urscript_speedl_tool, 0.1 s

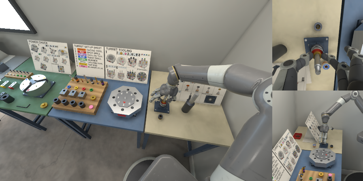R 210 680 438, -3 100 1, -97 -4 26, 24, tips 0 -26 175, 30 94 176, 0 21 178, -30 95 177. Base. Head 46 52. Camera 1636, 0 79 61, 100 0 0

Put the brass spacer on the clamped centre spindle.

speedl(in_tool([0.000, 0.000, 0.000, 0.00, 0.00, 0.00]), a=5)
rq_move(239)
set_thumb([0.000, -0.034, 0.010])
set_index([0.000, 0.000, 0.000])
set_middle([0.000, 0.056, 0.013])
set_ring([0.000, 0.000, 0.000])
set_base([0.000, 0.000, 0.00])
set_head([0.00, 0.00])
